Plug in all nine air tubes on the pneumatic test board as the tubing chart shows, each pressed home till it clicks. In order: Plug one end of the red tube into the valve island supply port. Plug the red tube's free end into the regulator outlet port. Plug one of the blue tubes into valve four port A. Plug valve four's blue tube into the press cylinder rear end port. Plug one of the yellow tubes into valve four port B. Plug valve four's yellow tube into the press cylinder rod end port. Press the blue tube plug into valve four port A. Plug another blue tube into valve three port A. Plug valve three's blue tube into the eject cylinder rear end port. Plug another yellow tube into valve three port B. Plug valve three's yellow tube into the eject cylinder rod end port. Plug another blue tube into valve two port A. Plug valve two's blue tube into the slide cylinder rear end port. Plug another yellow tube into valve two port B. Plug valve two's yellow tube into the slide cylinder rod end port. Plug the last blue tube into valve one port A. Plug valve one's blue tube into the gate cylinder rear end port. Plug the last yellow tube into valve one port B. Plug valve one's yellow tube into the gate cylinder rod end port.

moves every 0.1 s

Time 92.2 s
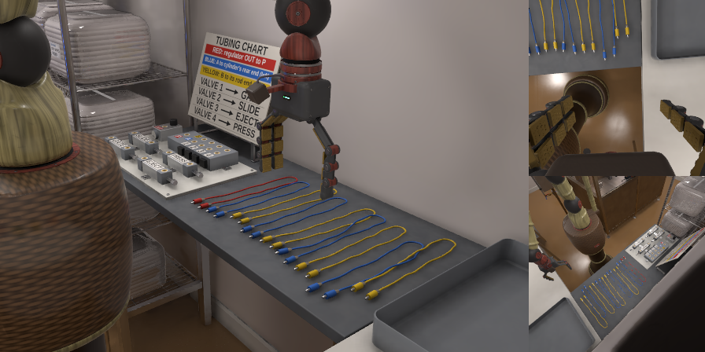C523 R513591458500600500558500419132e438451475

R498498500
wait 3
Re500504501
hold
Re498506501
Re497506501
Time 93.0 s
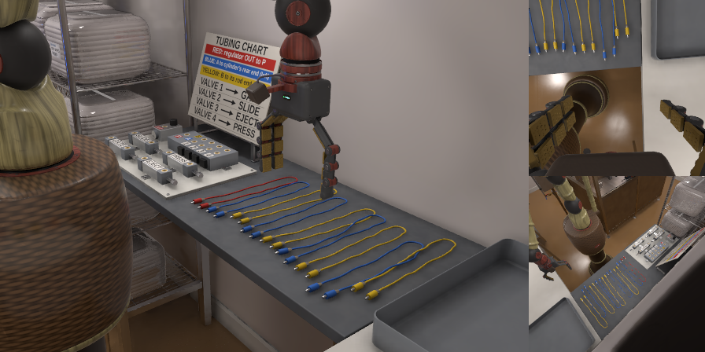C523 R513591458500600500558500419132e437452476

Re497508501
R499497500e497508501
Re496508501
Re496510502
Re495510502
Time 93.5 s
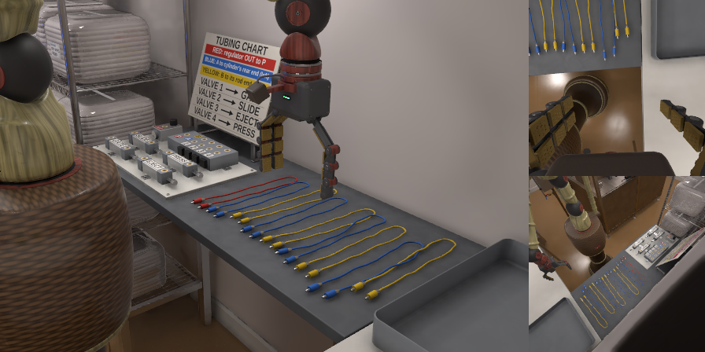C523 R513591457500600500558500419132e434455476

Re495511502
Re494512502
Re494513502
Re494513502
Re495513502
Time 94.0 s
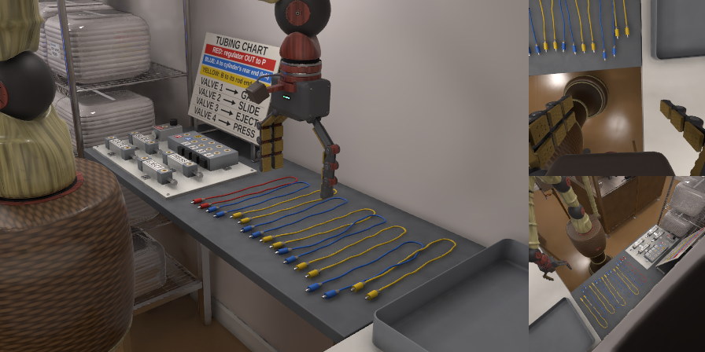C523 R513591458500600500558500419132e430461477

R499498501e495513502
Re495513502
Re495513502
Re495513501
Re495513502
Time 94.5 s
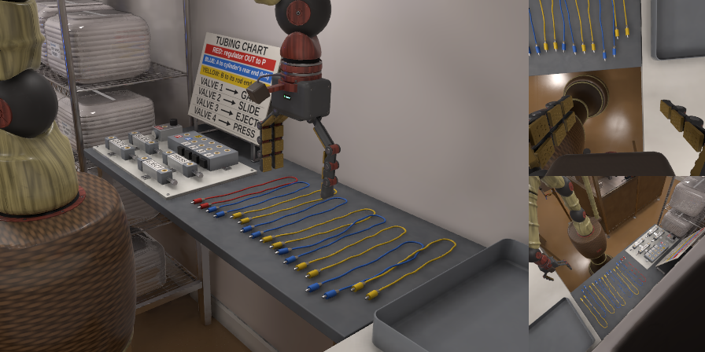C523 R513591458500600500558500419132e426467478

Re495513502
Re496513502
Re496513501
Re496513501
R499498500e496513501
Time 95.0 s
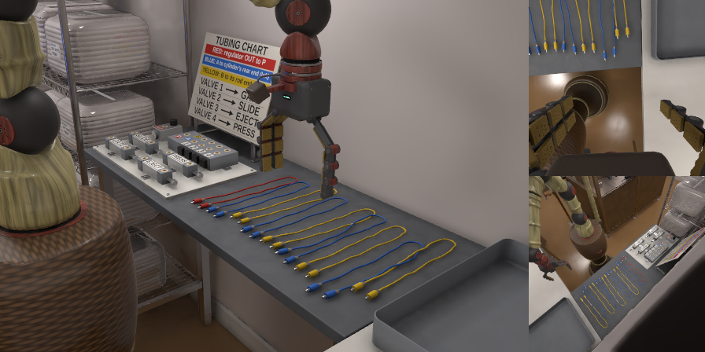C523 R513591458500600500558500419132e423473479

Re496513501
Re497513501
Re497513501
Re497512501
Re498512501
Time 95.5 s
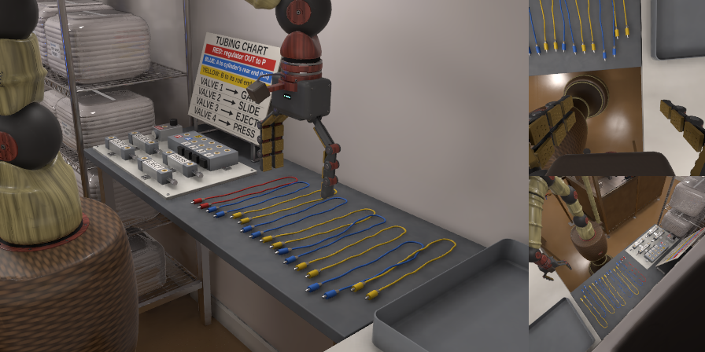C523 R513591458500600500558500419132e420479480

Re498512501
Re498512501
Re498512501
Re498512501
Re498512501
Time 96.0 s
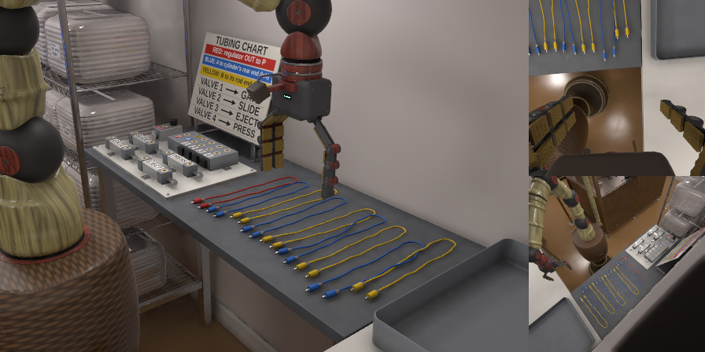C523 R513591458500600500558500419132e418485480

Re498512501
Re498512501
Re499512501
Re499511501
Re499511501
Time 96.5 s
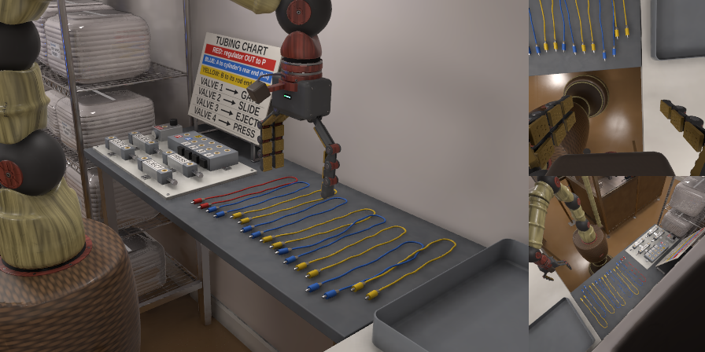C523 R513591458500600500558500419132e416490481

Re499511501
R499499500e499511501
Re500511501
Re500511501
Re499511501
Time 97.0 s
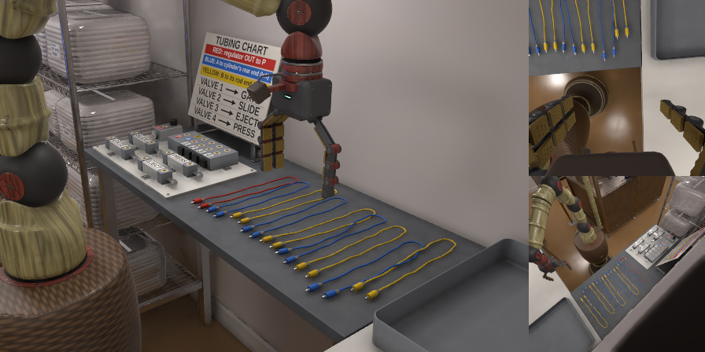C523 R513591458500600500558500419132e415496481

Re499511501
Re499511501
Re500511501
Re500510501
Re500510501
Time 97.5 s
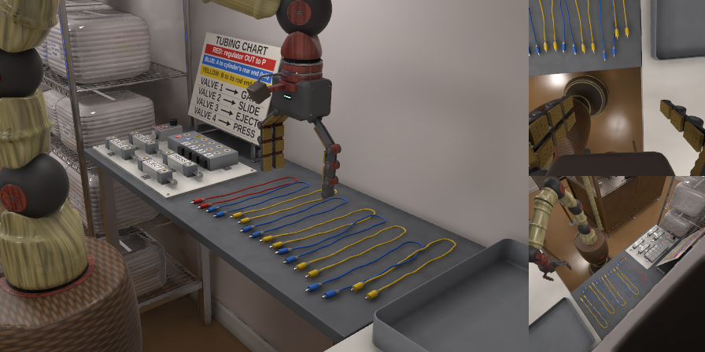C523 R513591458500600500558500419132e413501482

Re500510501
Re500510501
Re500510501
Re500510501
Re500510500
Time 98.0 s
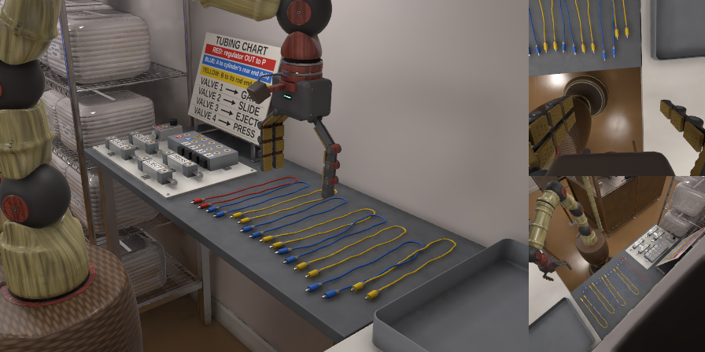C523 R513591458500600500558500419132e412506482

Re501510500
Re501510500
Re501510500
Re501510500
Re501510500
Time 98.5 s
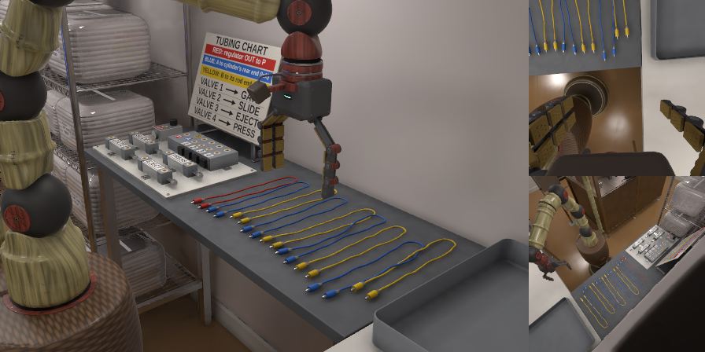C523 R513591458500600500558500419132e412510482

Re501510500
Re501510500
Re501510500
Re501510500
Re501510500
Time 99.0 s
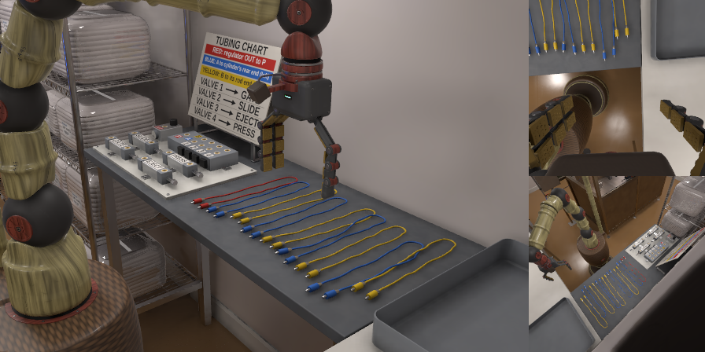C523 R513591458500600500558500419132e411515482

Re501510500
R499499500e501510500
Re501509499
Re501509500
Re501509500
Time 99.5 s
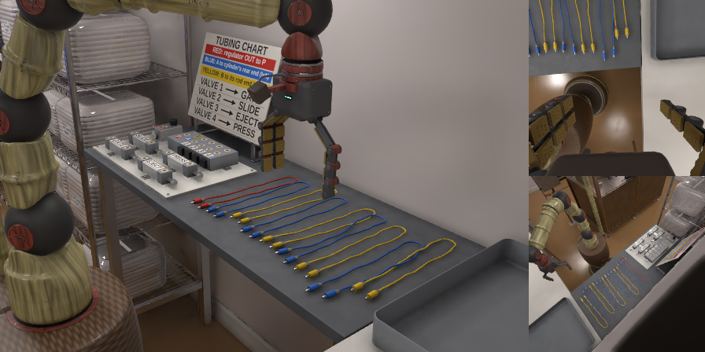C523 R513591458500600500558500419132e411520482

Re501509500
Re501509500
Re501509500
Re501509500
Re501509500
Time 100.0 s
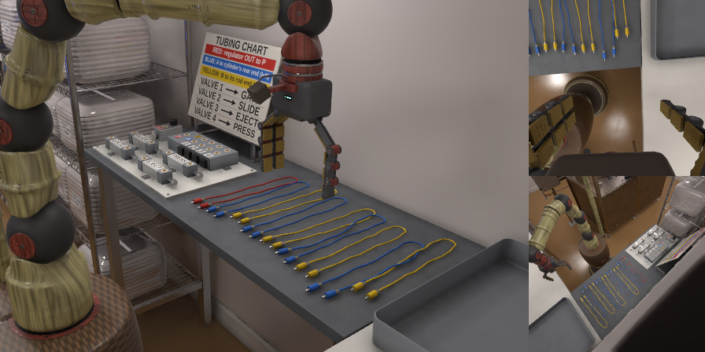C523 R513591458500600500558500419132e411524482

Re502509500
Re502509500
Re502509500
Re502509500
Re502509500
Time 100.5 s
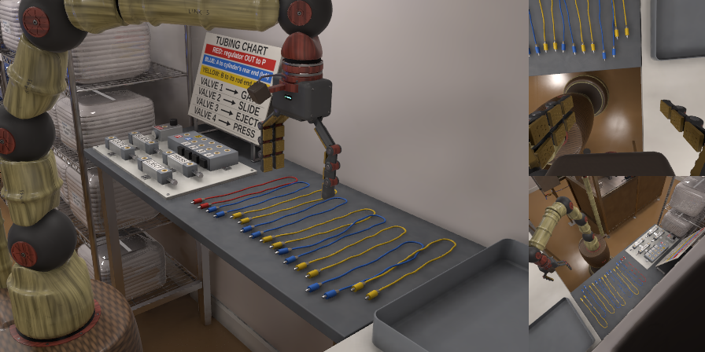C523 R513591458500600500558500419132e412528482

Re502509500
Re503509499
Re503509499
Re503509499
R498499500e503509499
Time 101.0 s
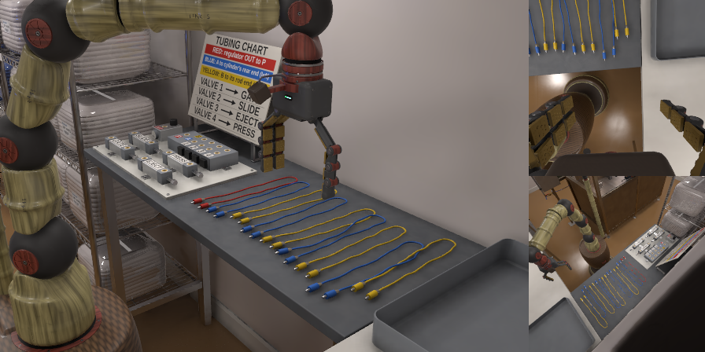C523 R513591458500600500558500419132e412533482

Re502507499
hold
hold
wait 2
R495501508500499500460
R492503518500499500460
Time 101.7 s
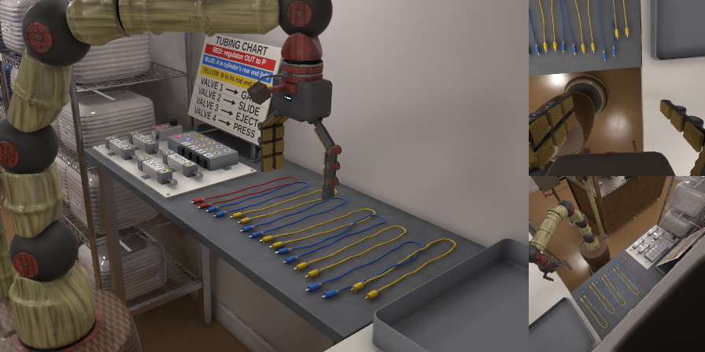C523 R512592458500600500558500419132e412534482

R486506532500499500460
R481507542500499500500
R477510550501498500500
R476511554501498500460
R476512554501498500460
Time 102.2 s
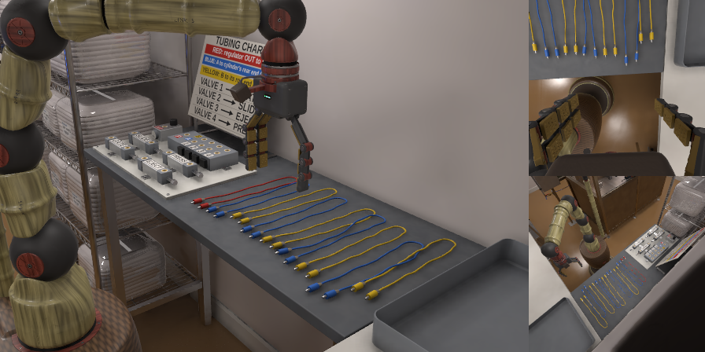C523 R504597479500600499560499420115e400533487

R477512555501498500460
R476512554501498500460
R476511555501498500460
R476511554502497500460
R477512554502497501460
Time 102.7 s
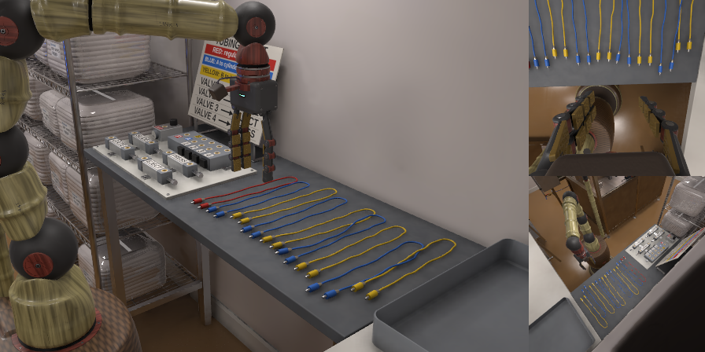C523 R493603507501600499563498422069e390533488

R477513554502498501460
R477513555501498501464
R476512555501498500500
R477511554501498500500
R477512553502498501500
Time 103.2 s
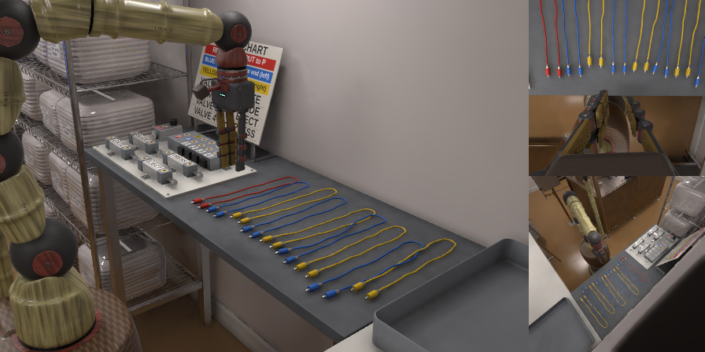C523 R481610534501600498566498425024e389533488

R477512554502498501500
R477513554502498501500
R477513554501498500500
R478518552501498500500
R479522550502498500500
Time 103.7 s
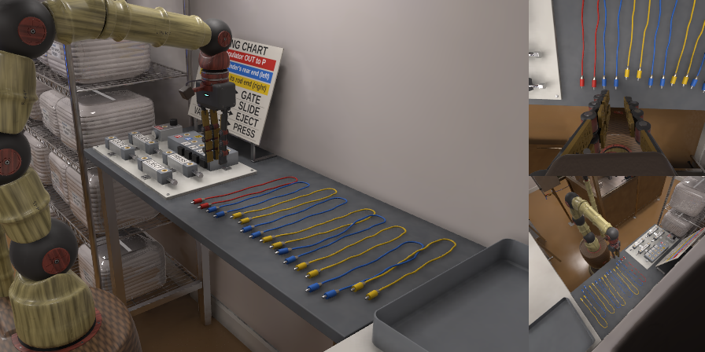C523 R470618561501600498568498427024e394534492

R481530546502498501500
R483535542
R485540536501499501500
R488540529
R491533520502499500500
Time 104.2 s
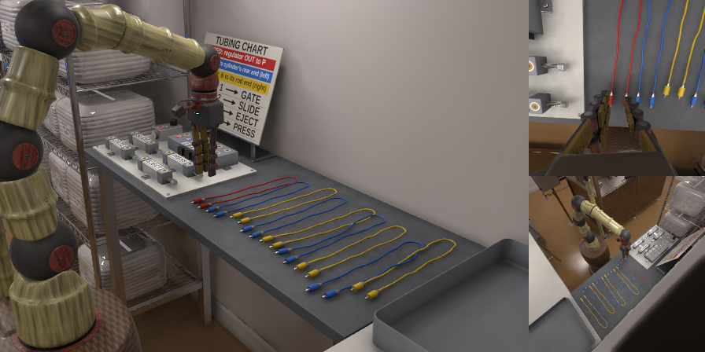C523 R462636582500600498570499429024e401537503

R494522513502499500500
R497510506
hold
hold
hold
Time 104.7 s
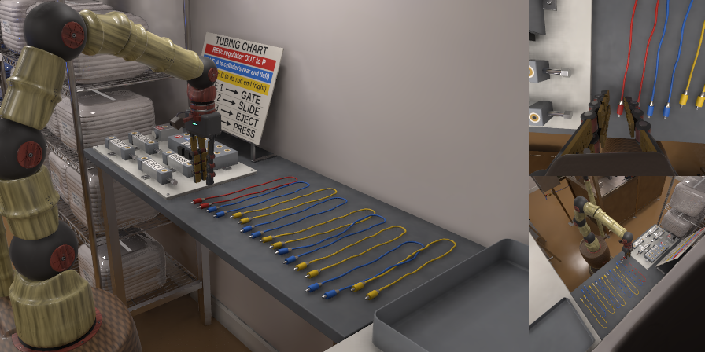C523 R461642586500600500571500429024e402538506

hold
hold
R500497498
hold
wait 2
R499503496500503500500
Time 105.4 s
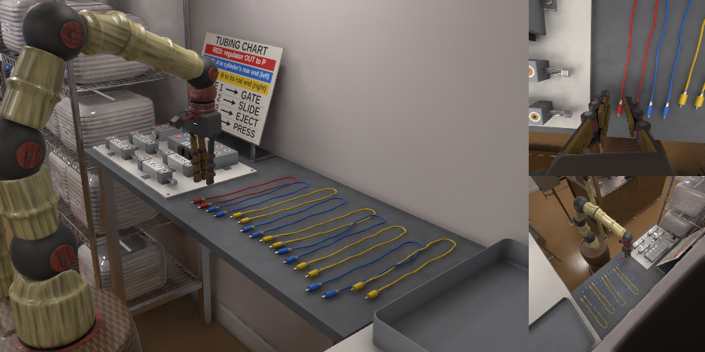C523 R461642586500600500571500429024e402538506

R498508493500506500500
R497516489500511500500
R497520488500513500500
R495523489500510500500
R495520493
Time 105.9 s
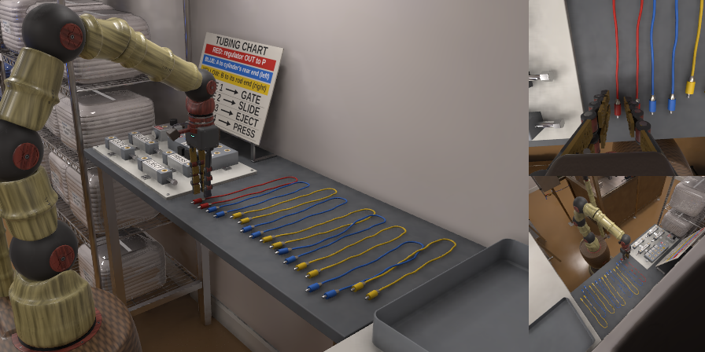C523 R459650582500600500559500419024e402538505

R496513495
hold
hold
R500498499500500500484
R500498499
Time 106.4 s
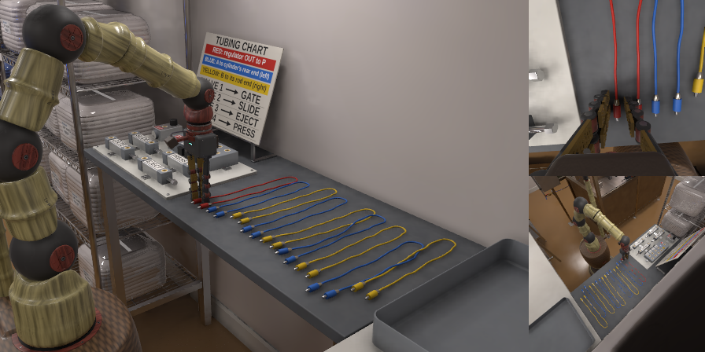C523 R458654581500600500558500418024e402539505

hold
hold
hold
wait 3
R500498499500500500492
hold
